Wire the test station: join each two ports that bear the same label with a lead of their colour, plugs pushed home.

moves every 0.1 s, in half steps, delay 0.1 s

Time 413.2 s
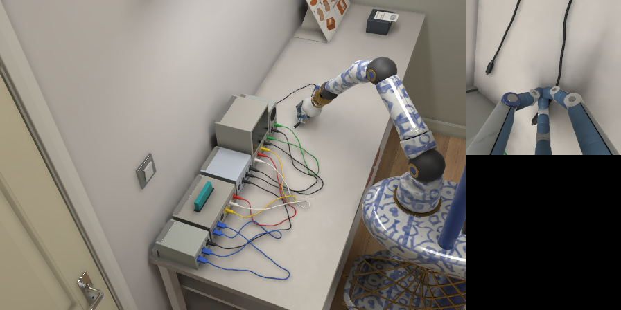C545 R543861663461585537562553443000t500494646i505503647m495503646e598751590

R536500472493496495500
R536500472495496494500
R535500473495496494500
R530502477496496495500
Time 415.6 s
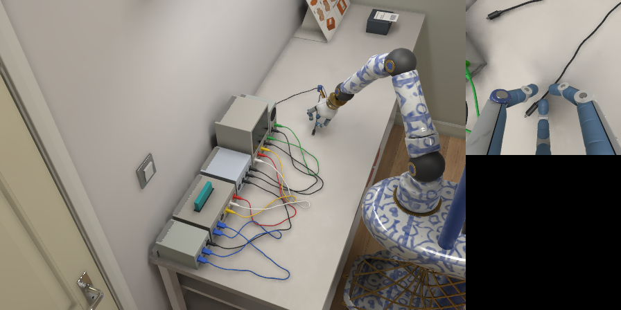C545 R556854650464586537592539499021t500482646i516509646m484509647e611740583

R503494500499464496500
R502496499496464495500
R502496499496464495500
R503496500493464495500
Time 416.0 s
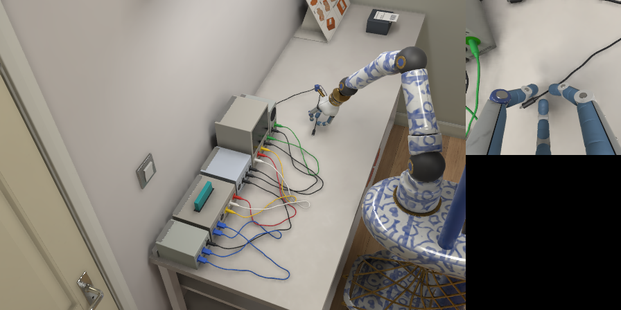C545 R556853650458587526590536525021t500482646i516509646m484509647e620743588

R503496500492464494500e525526526
R501496502491464492500
R501496502491466492500
R499498498489466491500
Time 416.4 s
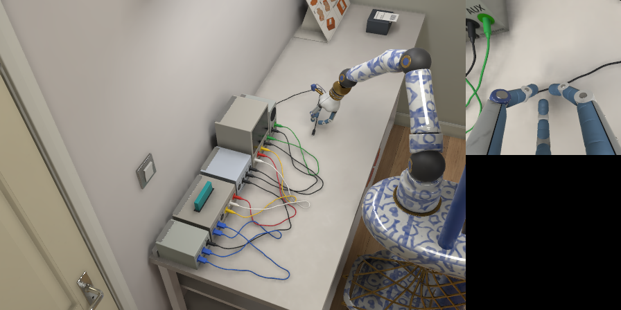C545 R557852650457590510582534547021t500482646i516509646m484509647e625747593

R500498500488466489500
R498496501488466486500
R497496500490468485500
R497498500490468485500
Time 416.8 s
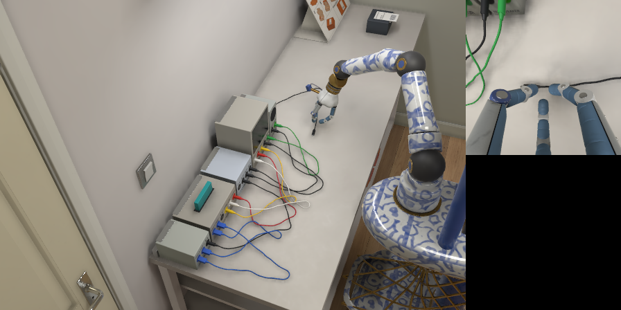C545 R557852649465593492570532564021t500482646i516509646m484509647e622754598

R499498498489470483500
R502492493490476485500
R505488488494482490500
R505490490498490494500
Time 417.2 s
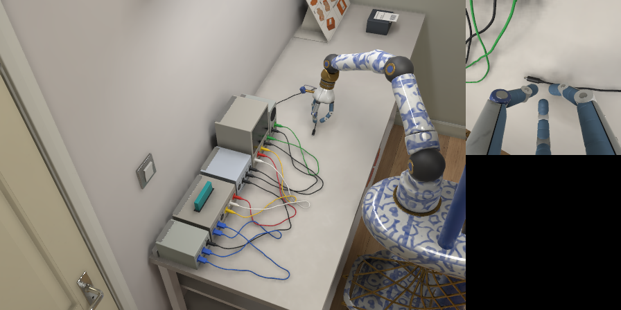C545 R557851648479595478558530575021t500482646i516509646m484509647e615760601

hold
hold
hold
R491510492500486500500
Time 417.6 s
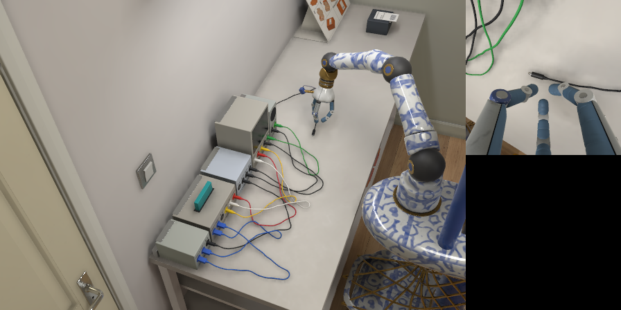C545 R558850647482595476556530577021t500482646i516509646m484509647e614760601

R483522486502472499500
R479528484502468499500
R481528484502470499500e484524509
R484528485503472500500
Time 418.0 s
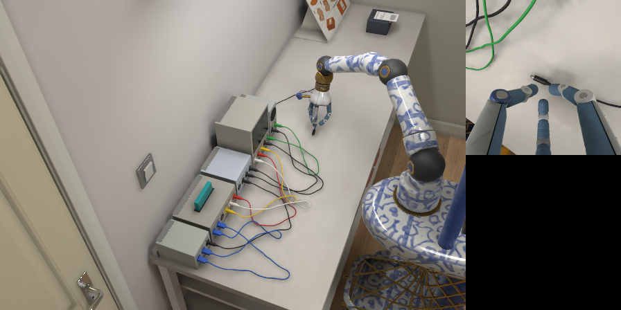C545 R555854644487596474543529586021t500482646i516509646m484509647e611763602

R490530488502478499500
R495524494500488500500
R499516498
R502510499
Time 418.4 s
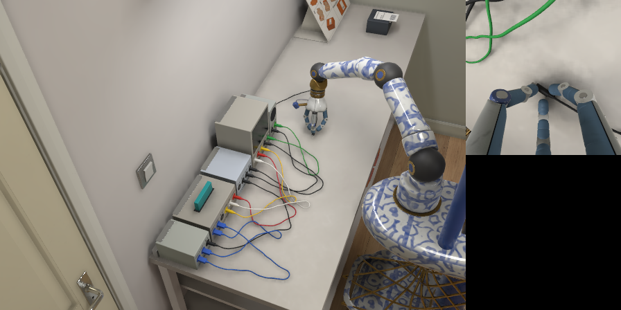C545 R553860642491596473529528592021t500482646i516509646m484509647e608767603

R500508497
R499506496502500499500
R496506493504500499500t500499501
R496504493506500498500
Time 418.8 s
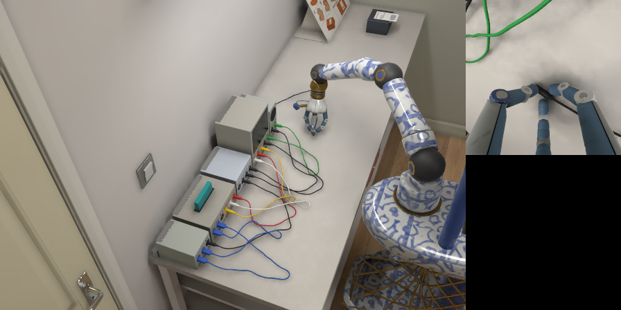C545 R553860642491596473528528592020t500482646i516509646m485509646e608767603

R498504491
Rt500497502
hold
hold
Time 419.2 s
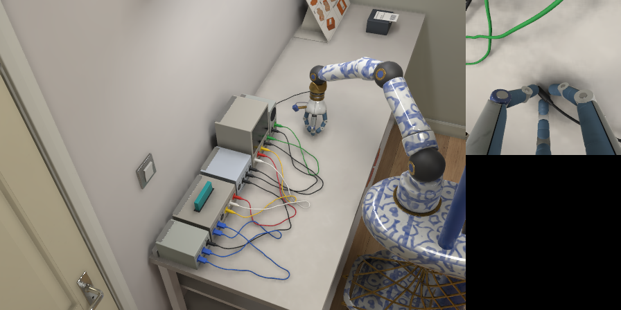C545 R553860640492597476528526592020t500482646i516509646m484509646e608765602

Rt500498501
Rt500499500i496498500m504498500
R500506500494500502500t500499500
R499506498488500505500t500501500i496498500m504497500
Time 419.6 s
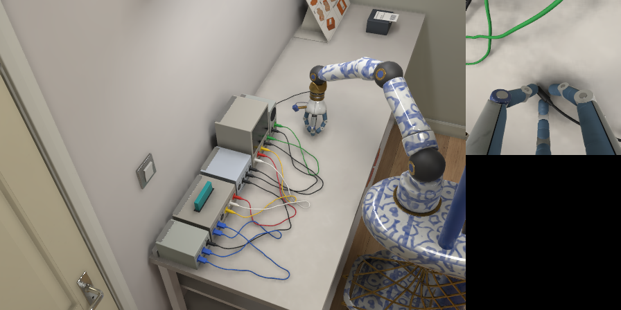C545 R553861640492597476528526592020t500481647i516509646m485509647e608765602

R499506498481502506500t500499500i496498500m504498500
R499506498481502506500i496498500m499501500
R499506498484500506500t500502499i499499499m502499499
R500504497488500502500t500506498i495497497m506497497
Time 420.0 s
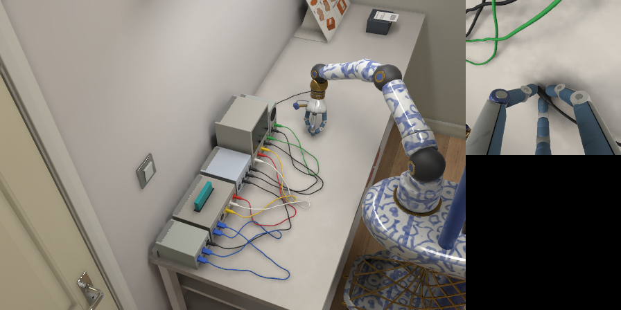C545 R552861640489593465528537589015t500480646i511506646m488506646e608771605

R500498497t500509497i491496495m510495495
R499496498498500501500i490495494m510495495
Rm510495495
Ri490496495
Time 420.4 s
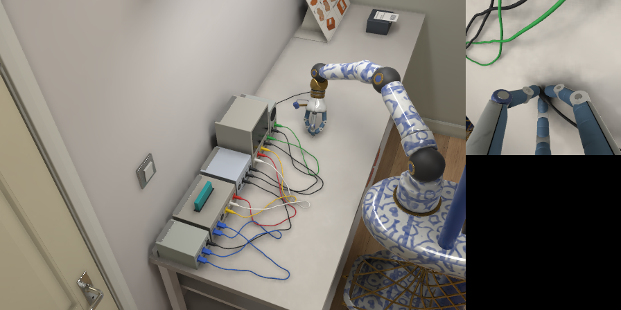C545 R552860640488591461527541587010t500485645i511505645m489505645e608774606

Ri490497495
hold
R500496500t500509496i485494492m515493491
R500486500t500510495i483493490m518492489
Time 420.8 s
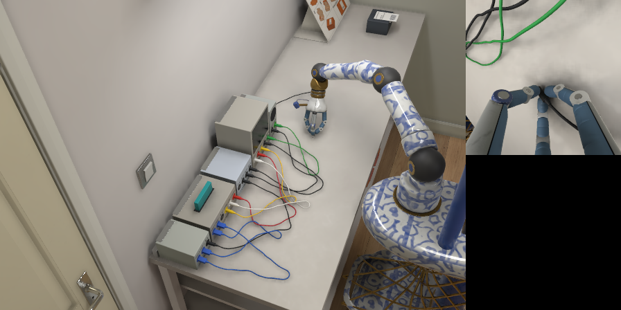C545 R552860640487591460527542587010t500485645i510505645m489505645e608774606

R502476499500502500500t500510495
R500468497498504501500i483493490m518492489
R499456490497510503500
R499446474495518507500m519493489
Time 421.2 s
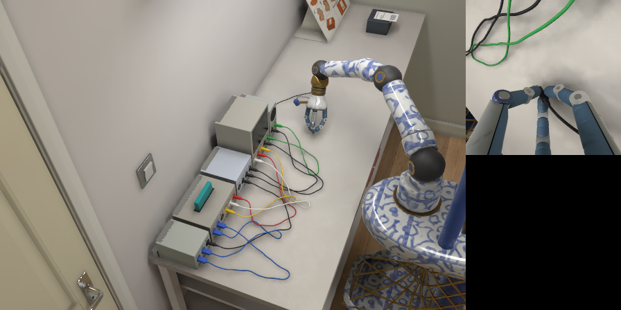C545 R552856639486591460528542586008t500486645i510505645m490505645e609771605

R497442453493526511500i483494490e553436479
R497448434492530512500
R493456421492532512500
R489466413493534514500
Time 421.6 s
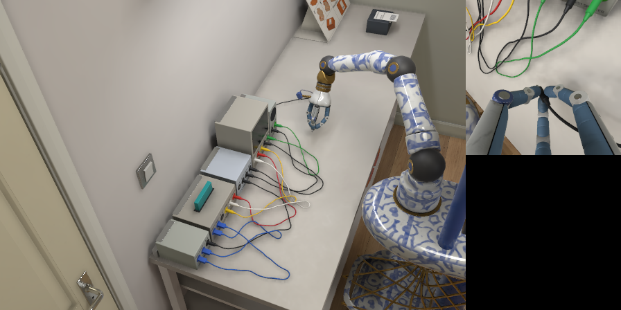C545 R551844630473588460540547579008t500487645i510505645m490505645e619758600

R484476411493534514500
R480482409495534515500e543448455
R473486410495534515500i482495489m519493488
R470490410496534517500
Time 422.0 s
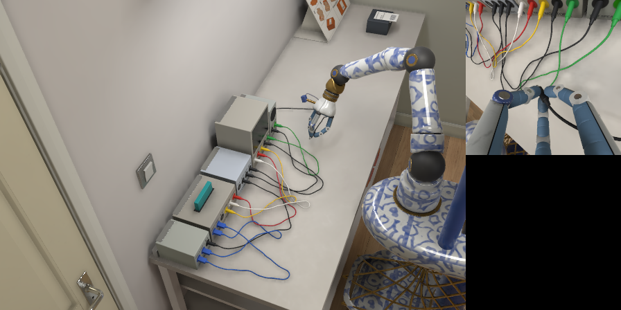C545 R547839611455583466553555565008t500487645i510505645m490505645e629743589

R466494411497532518500
R464498412499532517500
R463500413500534516500
R463502413500534516500
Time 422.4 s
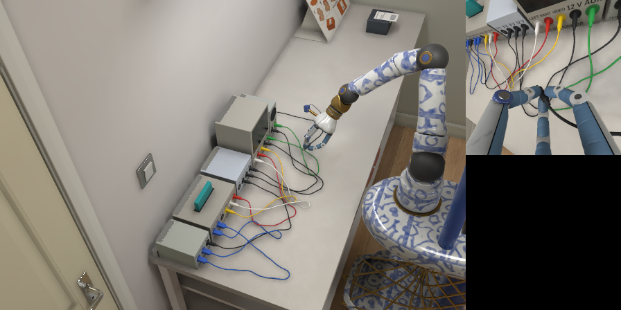C545 R539837592439576479560563550008t500487645i510505645m490506645e634736581

R459502414502534514500
R451504418503534516500e490548553
R439506426506534516500e452562567
R424506436506534516500t500508496i481496489m520493488
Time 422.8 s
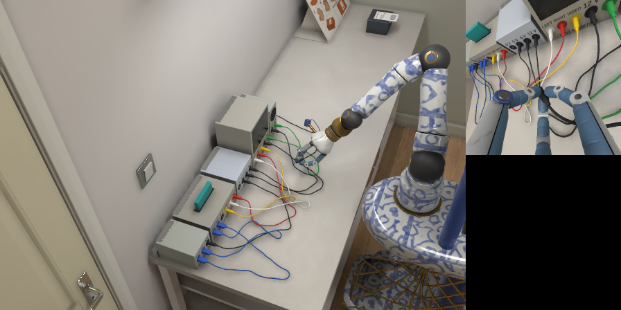C545 R530838575428569497564568535008t500487645i510505645m490506645e635741586

R421510441506534513500
R427514442507534515500
R427516449509534513500t500507496m519494488
R421520460509534513500
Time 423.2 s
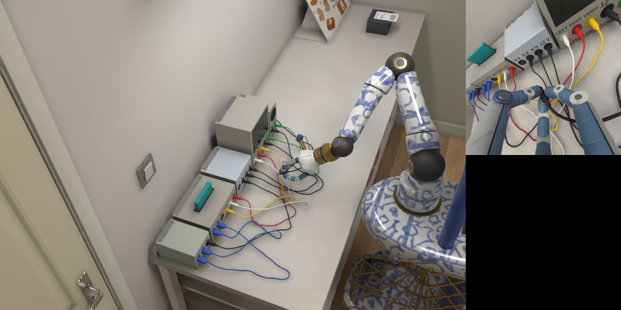C545 R514840563423561520564574522008t500487644i509506645m490506645e610754596

R412524467510534512500
R411528473512534511500m520493488
R417532479511532509500t500506497
R427536489512530508500i481495489
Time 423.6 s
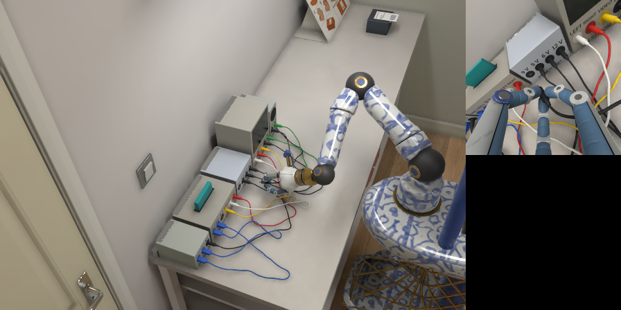C545 R496844557426552543562578511008t500487644i509506645m490506645e578766587

R443536498510522505500
R459530504505512503500m521493487
R475520505503506503500
R490510503
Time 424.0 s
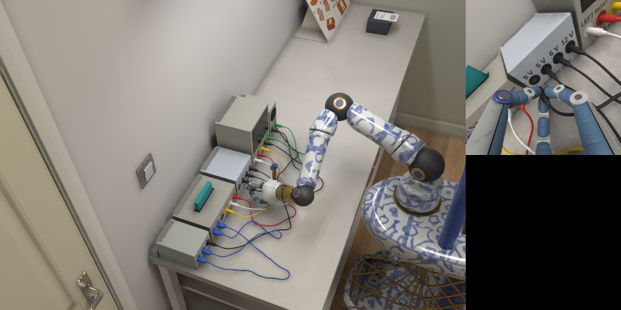C545 R484851556433546558560580506008t500487644i509506645m490506645e562777577

Ri481496489
Rt500505498
hold
Ri480495489
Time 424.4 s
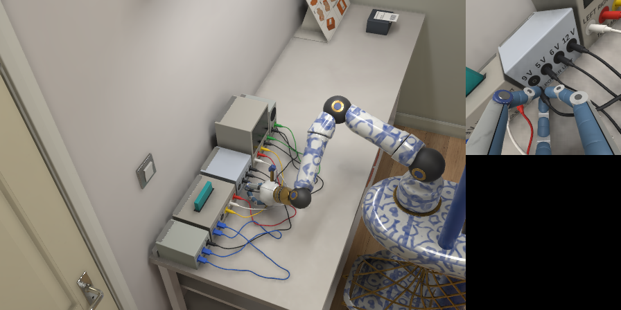C545 R483853557433546558560580506008t500487644i509506645m490506645e561779576

R496500501501502502500
R490502503502504506500e490518495
R485504505502506506500i480495488m522493486
R487504506504506505500i479495488
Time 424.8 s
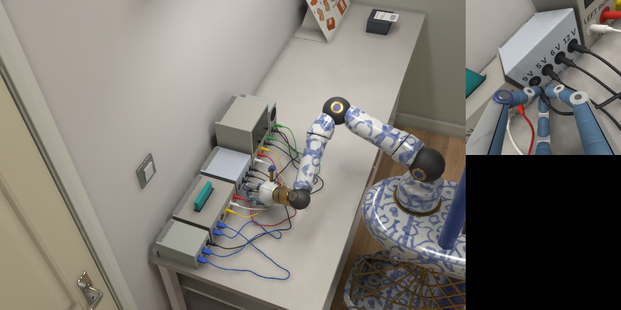C545 R481853557433544560558581506008t500487644i509506645m490506645e560780576

R491502505
R491500505i480496488m521493487
R491498505
R490500503t500505498
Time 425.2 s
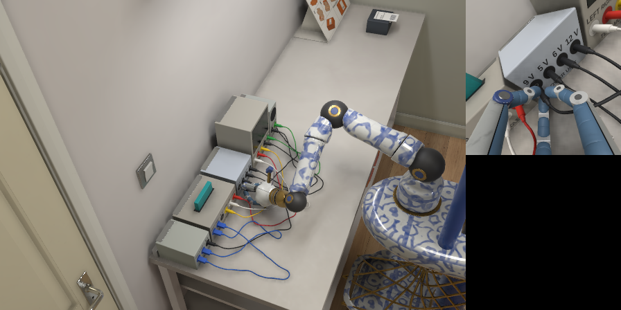C545 R479853558434542562557582506008t500487644i509506645m490506645e559782575

Ri480496489
R495500504t500510495i484490490m517489490
hold
hold
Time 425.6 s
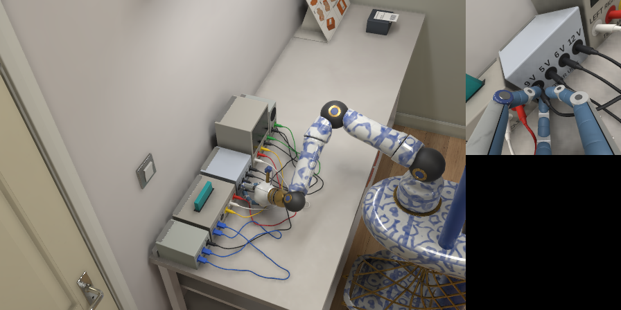C545 R478853558434542562557582506007t500488644i509506645m490506645e559782574

Rm517490489
R494500505498498501500t500516491i476486483m524486482
R491500508498494501500t500517490i474486481m526485480
R487500509500494500500t500517490
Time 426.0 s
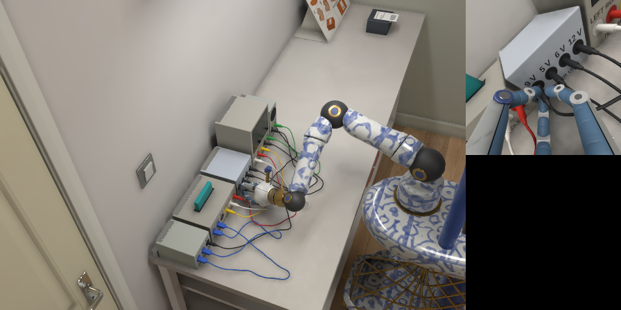C545 R478853559433542562557582506007t500488644i510505645m491506645e559782575

R485502510
R485502510
R490502506
hold
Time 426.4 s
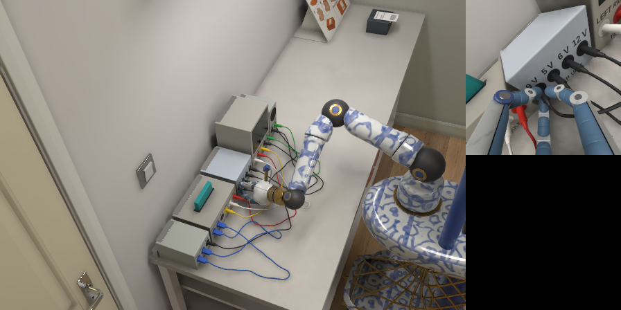C545 R476853559432542560556582507006t500489643i510506645m491506645e560782576

hold
R495500504t500514492i477486483m523486483
R498500501t500505497i488493492m511492492
Rt500495502i502501500m497501500
R498500501t500491503i508505502m492504502
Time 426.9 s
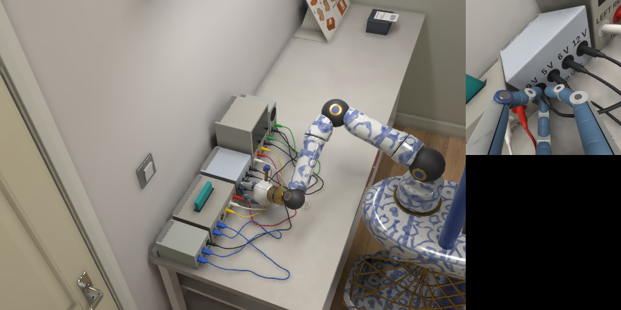C545 R477853559432542560557582507007t500488644i510505645m491506645e560782576

R503498500489500499500t500491503i508505502m491504502
R507496499479498497500t500492503i508505502m492504502
R517484499471498496500t500492503i507505502m497502501
R526474494468498496500i507505502m499500500
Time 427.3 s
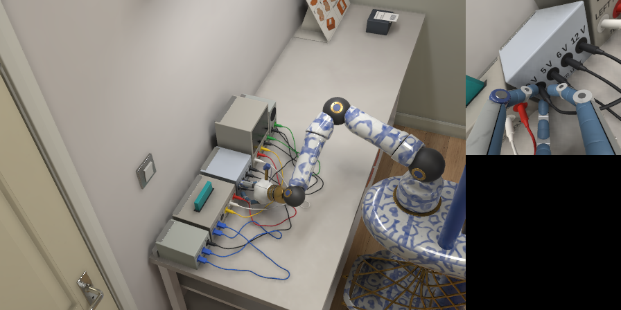C545 R477853559432547556557582502021t500481646i515508646m483510647e562780578

R529466491465498496500t500499500
R528464492465498496500t500503499i499499500
R526462494466498494500i497498499m501500500
R525466492468498493500e552486537
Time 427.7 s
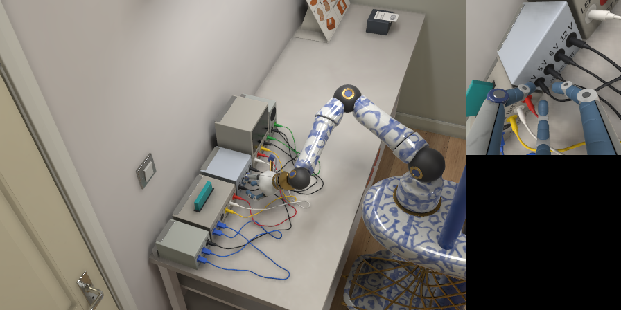C545 R483847557432561542559578482029t500477647i521512648m482510647e572774587

R515478495479498497500
R504492499
hold
hold
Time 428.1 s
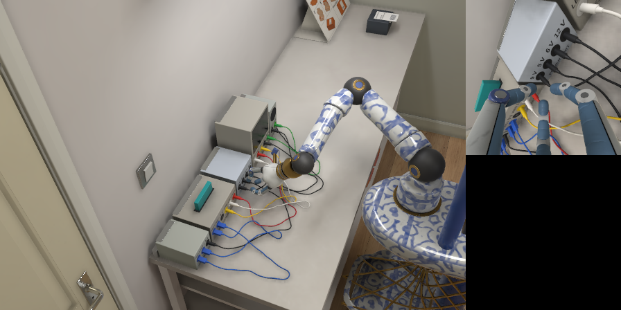C545 R486842555434568531562573471025t500479647i518511647m482510647e580772592

R520484504t500503500i498498500m503498500
R540472513t500506500i496497500m505497500
R555472543500498497500i496497500
R558484568499496496500t500506500i495498500m505497500
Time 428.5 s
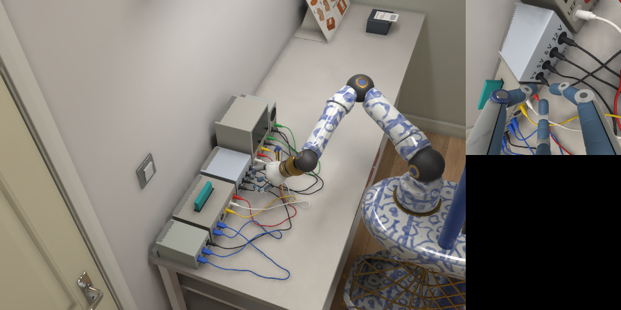C545 R490839556433568531561573471021t500482647i516509647m485509647e584769593

R557492585498494494500t500506500i495498500m505497500e603488541
R554498591498496494500t500506500i495498500m505497500
R551500593499496496500t500506500i495497500m505497500
R548498593499496496500t500506500i495497500m506497500
